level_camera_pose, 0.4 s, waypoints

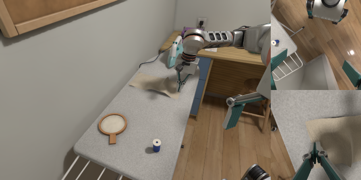R 210 525 703, -10 99 5, -90 -11 42, 0. L 205 267 151, 0 100 0, 35 0 -93, 144. Camera 1422, -2 60 80, 100 4 0
R553631426490599505410489542000 L551567288500600500535500407144

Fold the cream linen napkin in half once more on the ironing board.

R556632424491599505410490542000
